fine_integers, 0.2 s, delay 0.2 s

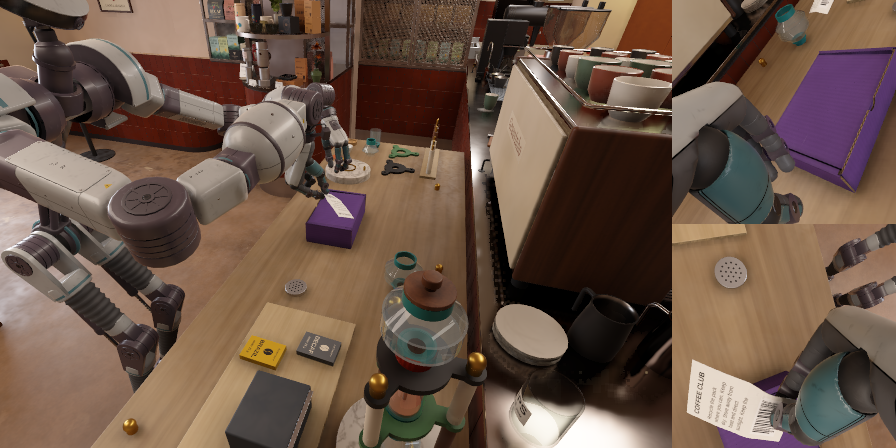R 711 81 206, 50 38 -78, -70 -36 -62, 0, tips 21 49 153, 25 65 154, 9 56 79. L 712 379 153, 1 1 -100, -69 72 0, 25, tips 21 -35 153, 29 -81 155, 6 -81 155. Base. Camera 853 -775 693, -9 82 -57, 99 12 1
71119,8058,20612,-21569,12557,-3382,0,2104,4903,15303,2506,6475,15440,882,5576,7869,71219,37916,15267,-11707,29050,115,2508,2123,-3524,15319,2946,-8061,15485,573,-8082,15463,0,0,0

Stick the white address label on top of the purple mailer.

69826,17789,19597,-20997,6345,-2494,5,2356,5830,14964,2655,5623,15104,879,5578,7859,71220,37847,15306,-11704,29041,103,2525,2173,-3501,15349,2943,-8085,15490,578,-8084,15515,6,-2,0
